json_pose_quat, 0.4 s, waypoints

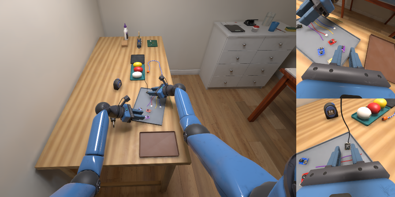R 807 -170 44, 62 57 -53, 72 -69 10, 34. L 610 -68 54, 10 -84 -53, -99 -12 1, 26. Camera 110 -15 707, 69 -13 -72, -18 -98 0
{"right": {"position": [0.807, -0.170, 0.044], "rotation": [0.147, -0.795, -0.366, -0.460], "gripper": 0.034}, "left": {"position": [0.610, -0.068, 0.054], "rotation": [0.323, 0.657, -0.578, 0.362], "gripper": 0.026}}

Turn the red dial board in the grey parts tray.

{"right": {"position": [0.776, -0.159, 0.054], "rotation": [-0.003, -0.617, -0.663, -0.424], "gripper": 0.038}, "left": {"rotation": [0.323, 0.657, -0.577, 0.362]}}
